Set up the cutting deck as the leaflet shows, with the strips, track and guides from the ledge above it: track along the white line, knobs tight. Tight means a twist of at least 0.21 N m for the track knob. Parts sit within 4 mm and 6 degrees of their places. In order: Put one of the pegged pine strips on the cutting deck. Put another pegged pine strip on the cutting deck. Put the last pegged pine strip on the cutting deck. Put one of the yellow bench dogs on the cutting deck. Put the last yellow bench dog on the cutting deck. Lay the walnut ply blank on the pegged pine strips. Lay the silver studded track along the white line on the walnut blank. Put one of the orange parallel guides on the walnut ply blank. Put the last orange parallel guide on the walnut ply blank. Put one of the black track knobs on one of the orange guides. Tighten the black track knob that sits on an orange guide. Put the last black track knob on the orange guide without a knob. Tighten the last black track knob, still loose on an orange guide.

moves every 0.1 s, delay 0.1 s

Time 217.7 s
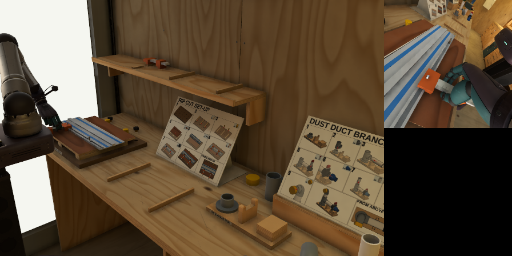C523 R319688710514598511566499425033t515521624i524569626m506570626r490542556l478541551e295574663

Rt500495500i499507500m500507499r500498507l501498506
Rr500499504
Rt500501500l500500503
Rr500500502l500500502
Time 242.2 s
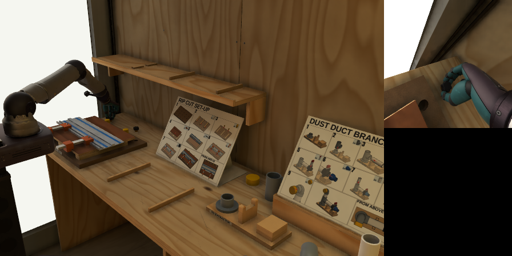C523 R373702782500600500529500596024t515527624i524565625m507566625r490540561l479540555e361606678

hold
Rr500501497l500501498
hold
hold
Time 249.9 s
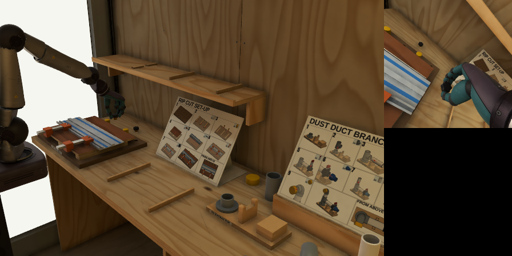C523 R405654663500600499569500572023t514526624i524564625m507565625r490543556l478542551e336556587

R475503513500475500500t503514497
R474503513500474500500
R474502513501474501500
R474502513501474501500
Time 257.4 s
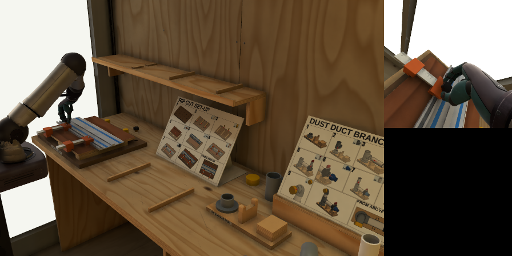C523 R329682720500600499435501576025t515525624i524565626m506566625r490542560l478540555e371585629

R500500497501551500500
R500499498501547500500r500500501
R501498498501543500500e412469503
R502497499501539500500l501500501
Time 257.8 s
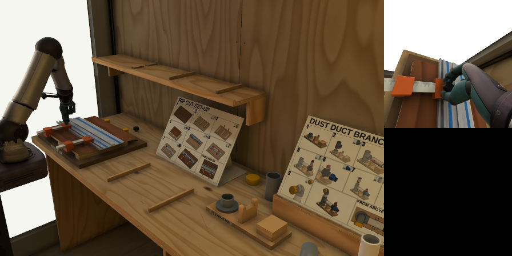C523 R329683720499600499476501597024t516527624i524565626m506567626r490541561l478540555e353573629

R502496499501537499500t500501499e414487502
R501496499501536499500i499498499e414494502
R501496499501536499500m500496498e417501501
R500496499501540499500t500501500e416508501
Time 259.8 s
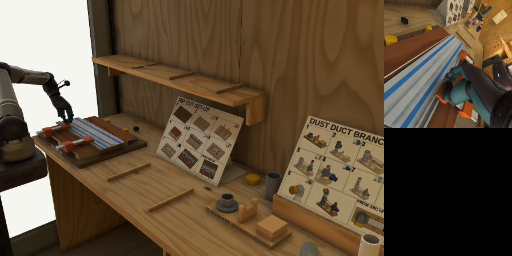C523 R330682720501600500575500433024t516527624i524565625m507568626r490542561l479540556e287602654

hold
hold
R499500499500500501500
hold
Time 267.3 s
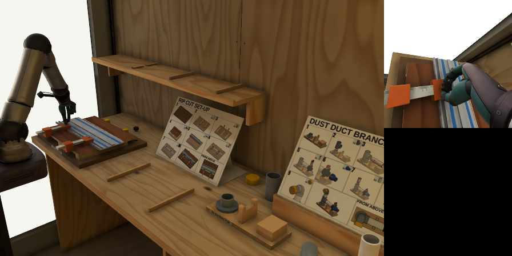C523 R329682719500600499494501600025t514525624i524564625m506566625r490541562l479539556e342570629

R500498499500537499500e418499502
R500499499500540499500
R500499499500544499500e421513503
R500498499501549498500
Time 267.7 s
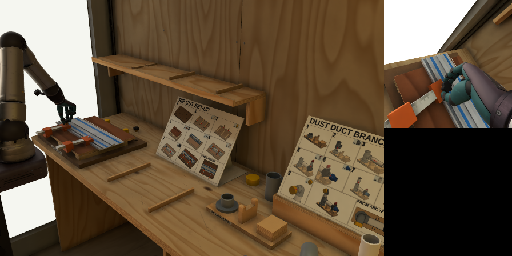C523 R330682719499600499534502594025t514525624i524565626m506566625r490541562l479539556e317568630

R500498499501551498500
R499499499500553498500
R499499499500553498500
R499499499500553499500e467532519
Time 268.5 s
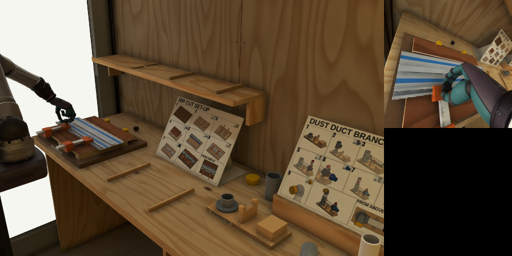C523 R330682720500600500599499510025t514525624i524564626m506566625r490541562l479539556e286584638

R500500499499553500500
R500500499499553500500
R499501499499552500500
R499501499499541501500
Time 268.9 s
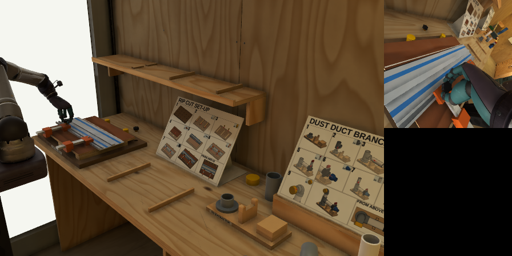C523 R330681720501600500589499454025t514525625i524565626m506566626r490541562l479539556e286595648

R500501499499525501500
hold
hold
hold
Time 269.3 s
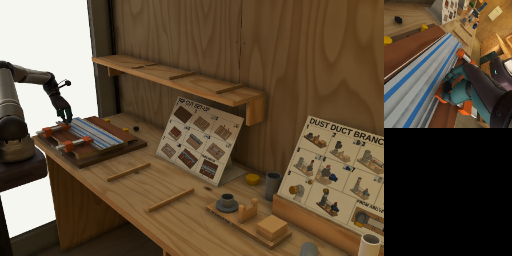C523 R330682720501600499572499431025t515526625i524565626m506567626r490541562l479539556e290602655

hold
Rt502503499i500497499m500498499
Rt500501500i500499500m500499500
R499500499t500498500i500502500m500502500
Rt500496500i499504500m500504500
Rt500495500i499508500m500506500
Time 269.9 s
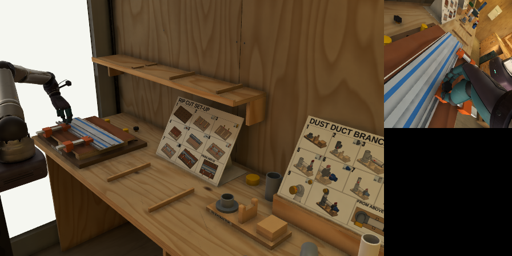C523 R329682720501600499572499431026t514525625i524566627m506567626r490541562l479539556e290602655

Rt500498500i500507499r500500502l500500502
Ri500503499m500501500
Ri500499500r500500502
R500499499501494500500t501495500i500503500m500504500r500500502l500500502
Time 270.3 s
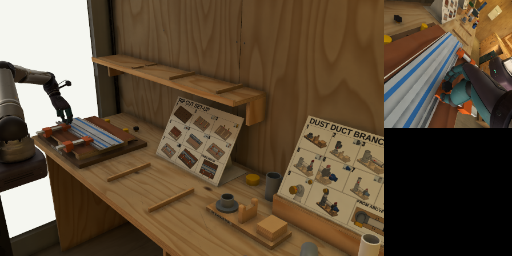C523 R329682720500600499572499431036t514522625i523573626m506572626r490541564l479539558e290602655

R498499500501473500500t501495500
R496499500500451500500
R495498498500434500500r500499501
R496498497500426500500
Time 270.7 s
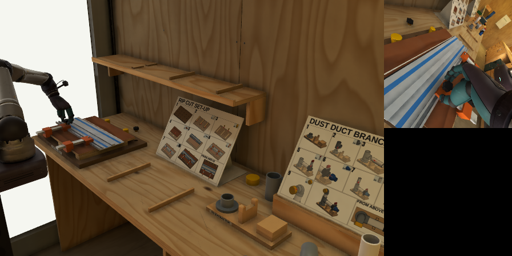C523 R329682720500600500589500455044t515517625i523576626m506576626r490541565l478539559e286595648

R497498496500424500500
R497499495500423500500
R498499495500422500500
R498499494501425500500
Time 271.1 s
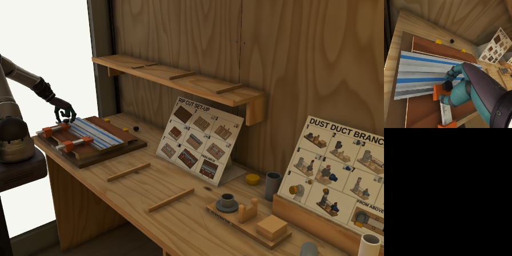C523 R328682720500600499597500524044t515517625i523576626m506577626r490540566l478539559e287583637

R499499495501434500500
R500498496501443500500
R500498497501450500500
R501497498501456500500e574485497
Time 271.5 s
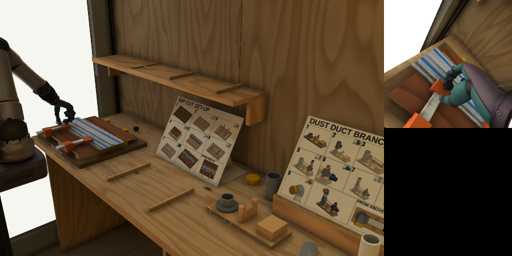C523 R328683718500600498549502587044t515517625i523576626m506577626r490540566l478539559e307569630

R502497498502460501500
R502496499502463501500e580498497
R503496499501465501500e583504496
R502496500501465501500e585512496
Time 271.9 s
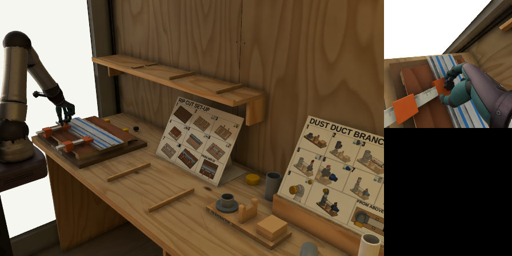C523 R328683718501600498512502599044t515517625i523576626m506577626r490540566l478539559e325567629

R502496500501462501500e590521496
R503496500501458501500e593531496
R503495501501455502500
R504495501501446502500
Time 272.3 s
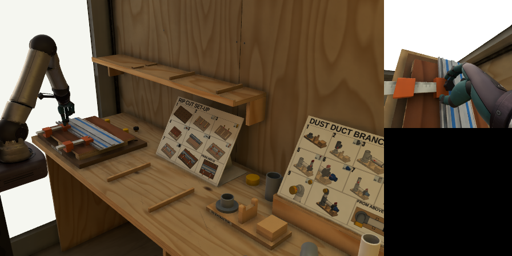C523 R328683718502600498472503596044t515517625i523576626m506577626r490540566l478539559e351572628

R504495502501437502500
R505495502501429502500
R506496502501426502500
R505498502500424502500
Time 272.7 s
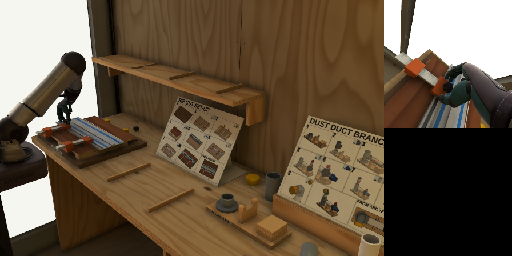C523 R329682718502600499421503561044t515517625i523576626m506577626r490540566l478539559e378591630

R504499501500424502500t500502500i500499500m500499500
R501500500499423502500t500505499i500497499m500497499r500500499l501500499
R499500499499426501500t500502500i500499500m500499500r500501500l501500500
R497500498498444501500i500499500m500499500r500501500
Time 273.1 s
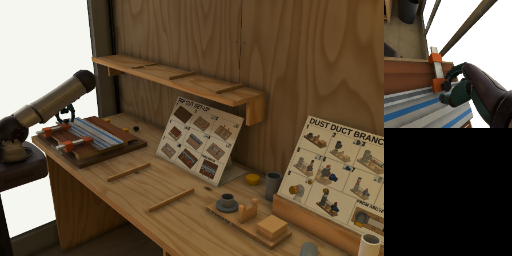C523 R330682719501600501401501484041t515519625i523575625m506576626r490540566l479539559e379611644

R498499497498466500500
R500499497
hold
Rr500499500
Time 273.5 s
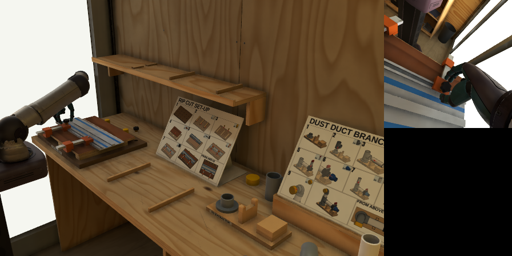C523 R329682719500600500420500439040t515519625i523574625m506575626r490541566l479539559e369617654

hold
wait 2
R500498499
R500498499501500501500t500506500i500495500m500495500
hold
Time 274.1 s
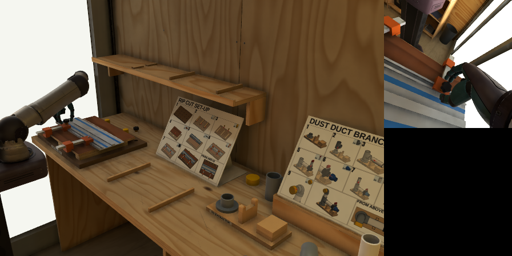C523 R329682719501600499421500438040t515519625i523574625m506574626r490540566l479539559e369618655

R501498498t500506500i500495500m500494500
Rt500505500i500495500m500494500
Rt500500499i500495500m500494500
Ri500495500m500494500
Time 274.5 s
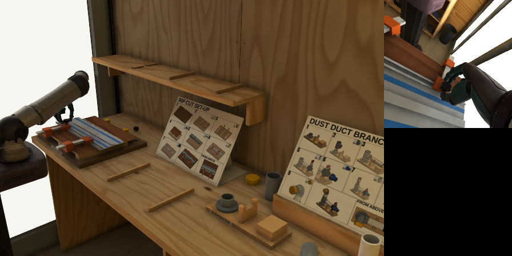C523 R329682719500600500421500438028t515525625i523568625m506568626r490540566l479539559e369617654

R500499499500503500500t500502500i500499500m500499500
R500499499500516499500t500507499i500499499m500499498r500501499l500500499
R501499500500531499500r500500498l500500498
R501499499500544500500m500497499r500500497l500500497
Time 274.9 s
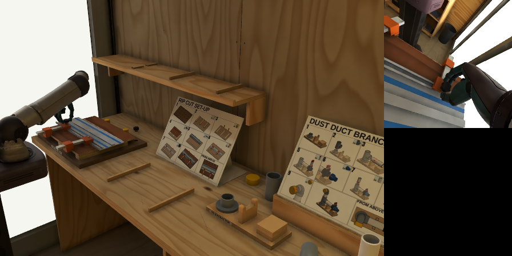C523 R329682719500600500419500441026t515525625i524566626m506566626r490540566l479539559e370617654

R501499499500550501500i500498500
R500498499501552501500t502504500i499497500r500501498
R500498499501553501500
R500499499501553500500e515466462
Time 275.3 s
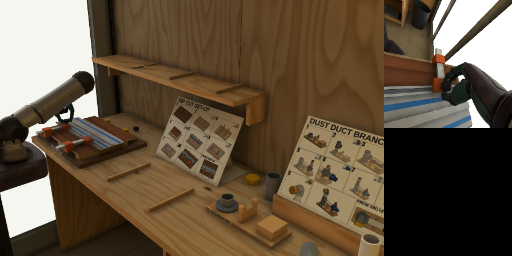C523 R329682719501600500401501487025t514526624i524566626m506566626r491540563l479539556e379610644

R501499499500553501500
R501499499500553501500
R501499499501553501500
R500499499501553500500
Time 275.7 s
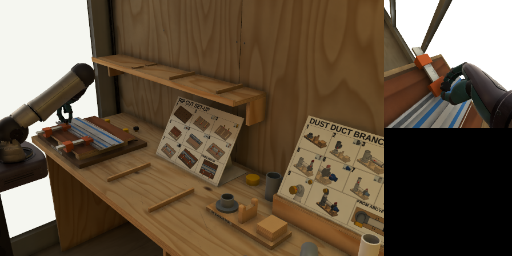C523 R329682720501600499410501543025t515526625i524566626m506565626r491541562l479539556e382599633

R500500499501552500500
R500500499501552500500
R500500498501552500500
R500499499501548500500e408456502
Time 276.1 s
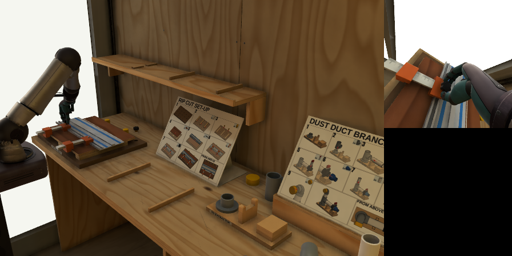C523 R329682719500600499447501585025t514525625i523566626m506565625r491541562l479539556e368581628

R501498499501543500500
R501498499501539500500e412479503
R500498499501537499500
R500498499500536499500e415495503
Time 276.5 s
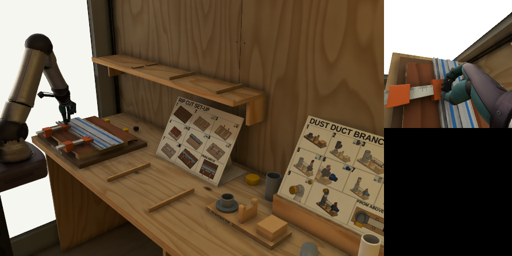C523 R330682719499600499494501600025t515525625i523566626m506565625r491541562l479539556e340569629

R499498499500538499500e419501502
R500498499500542499500
R500498499500547499500t502505498m500499499r499500499l500500499
R500498499500551498500
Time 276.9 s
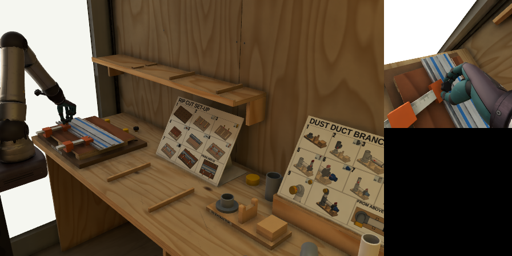C523 R330682719499600499534501594025t515526625i523566626m506565626r491541562l479539556e315568630

R499498500500552498500e438525509
R499498500500553498500
R499499500500553498500
R499499500500553499500
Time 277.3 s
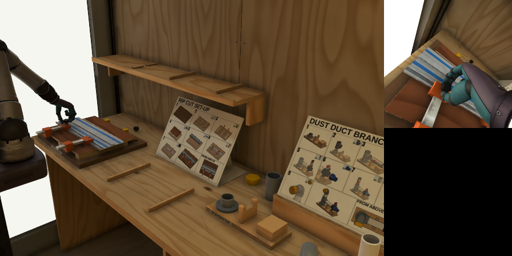C523 R330682719499600500578501562025t515525624i523566626m506565625r490541561l479539556e295574633

R499500499500553499500
R499500499499553499500
R499500499499553500500
R499500499499552500500
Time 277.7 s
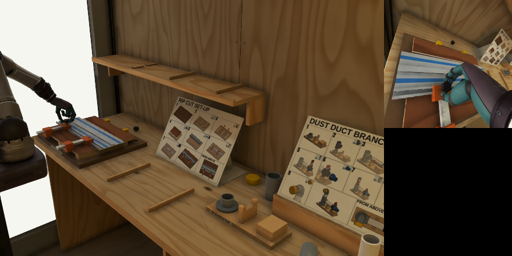C523 R330682720500600501600500502025t515525624i523566626m506566625r490541561l479539556e286587642

R499500499499552500500
R499500499499552500500
R499500498499548501500
R500500498499534501500
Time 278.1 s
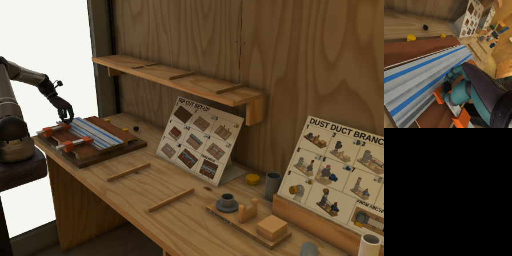C523 R330682720501600501586500448025t515526624i523566626m506566625r490541561l479539556e289598652

hold
hold
hold
hold
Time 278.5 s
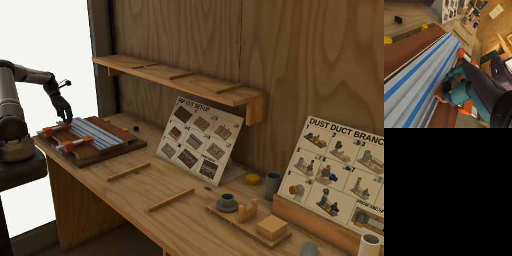C523 R330682720501600501572500431025t515526624i523566626m506566625r490541561l479539556e291601655

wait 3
R500501499
hold
hold
Rt501504500m500498500
Rt500502500i500499500m500499500
Rt500499500i500501500m500501500
Rt500497500i500503500m500503500
Ri500503500m500503500
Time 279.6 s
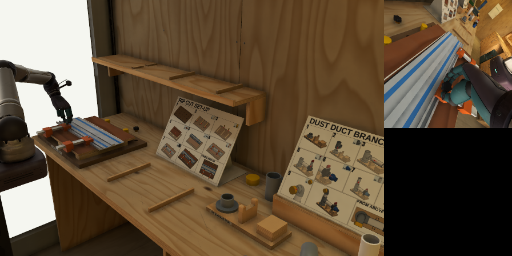C523 R330682720500600500572500430027t515525624i524567626m506567625r490541561l479539556e291601655

hold
Ri500503500m500502500r500500502l500500501
R498499499500484500500t500495500i500508500m500507500l500500502
R496499500500461500500i500507500l501499502
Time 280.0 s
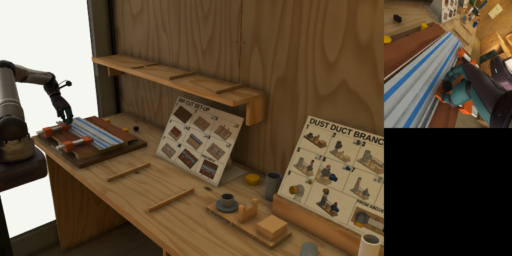C523 R330682720500600500572500431032t515523624i524570626m506570625r490540562l478539556e291601655

R495498499500440500500t500495500r500500502l500500502
R495498497500429500500r500500502
R496498496500425500500r500500502l500500502
R497498495500423499500
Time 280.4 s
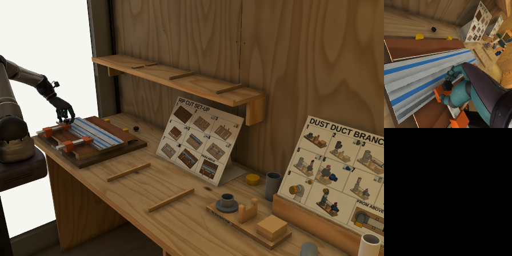C523 R329682720500600500599500483044t515518624i524577626m506576625r490540565l478539558e287592646

R498498495501423499500r500500501
R498499495501423500500
R498499495501430500500
R499499495501439500500
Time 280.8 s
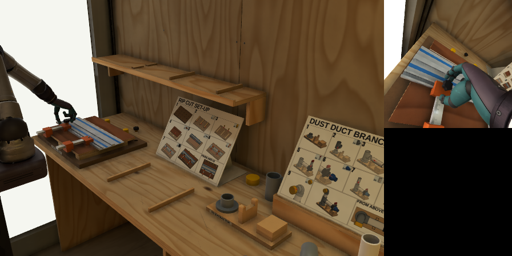C523 R329682719500600499579501561044t515517624i524577626m506576625r490540566l478539560e291577634

R500498496501447500500
R501498497501453500500
R502497498501458500500e576489497
R502497499502462501500
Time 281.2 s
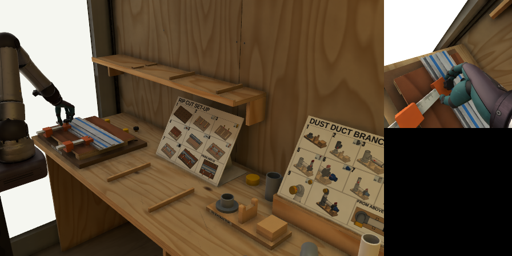C523 R328683718501600498533502594044t515517624i524577626m506576625r490540566l478539560e311569630

R502496499502465501500e580501496
R502496499501466501500
R502496500501464501500e588516495
R502496500501461501500e593527495
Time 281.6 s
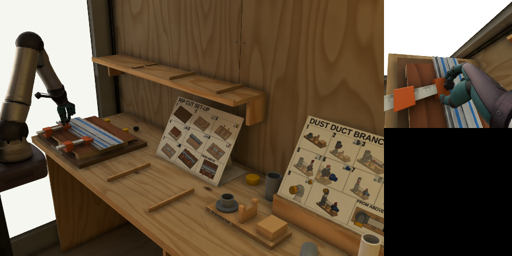C523 R329683718501600499494502600044t515517624i524577626m506576625r490540566l478539560e335568629

R503496500501458501500e594537494
R503495501501453502500e595551496
R503495501501443502500
R504495502501434502500
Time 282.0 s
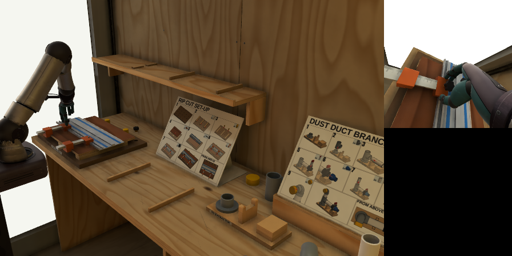C523 R329683718502600498443502582044t515517624i524577626m506576625r490540566l478539560e370582628

R506495502501427502500
R506496502501425502500
R505498501500424502500
R502499500500423501500t500502500i500498499m500499499
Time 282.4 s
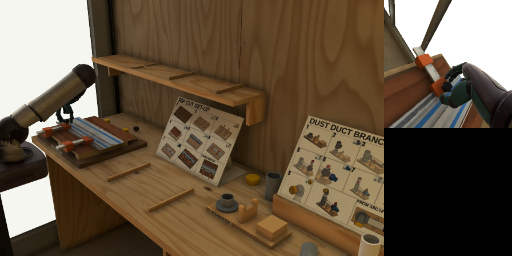C523 R330682719502600500404501527044t515517624i524577626m506576625r490540566l478539560e383601633

R499500499499423501500t500504500i500497499m500498499r500500498l501500498
R497500498499431501500t500501500i500498500m500499500r500499500l501500500
R497500497498453500500t500503500i500498500m500499500r500500499l501500499
R499499497498475500500t500499500i500500501r500500501l500500501
